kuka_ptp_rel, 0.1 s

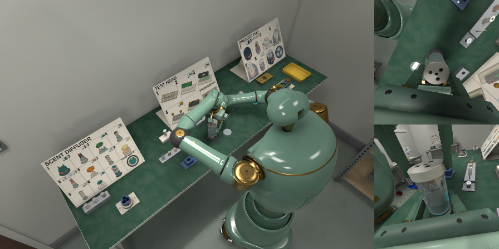R joints 72 18 -80 67 -59 82 -118, 462 58 908, -48 85 -23, 87 49 -1, 53. L joints 107 23 -92 103 -118 108 158, 461 60 983, 1 0 -100, 93 38 1, 59. Torso joints 277. Base. Camera -150 655 2090, 50 -34 -79, -62 -78 -6

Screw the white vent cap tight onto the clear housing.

R: GRIP(39.8)
L: GRIP(42.9)
